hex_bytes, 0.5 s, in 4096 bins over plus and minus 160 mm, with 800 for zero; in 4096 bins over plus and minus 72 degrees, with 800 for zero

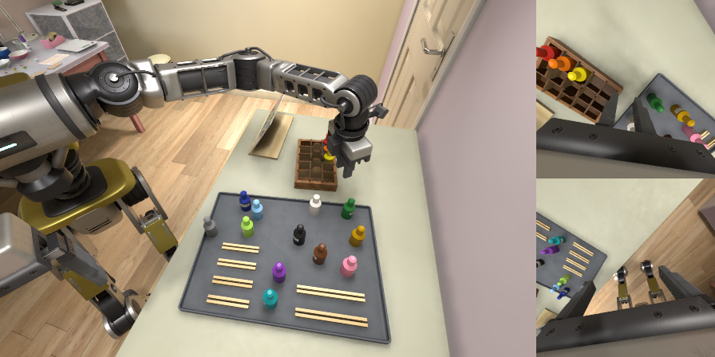R -268 293 69, 0 100 0, -79 0 -62, 110. L 174 455 425, 10 99 5, 28 2 -96, 26. Base. Camera 560, -3 75 66, 100 4 0

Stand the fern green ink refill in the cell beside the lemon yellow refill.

80080080080080080000077AB728147E4753897C2B800800800
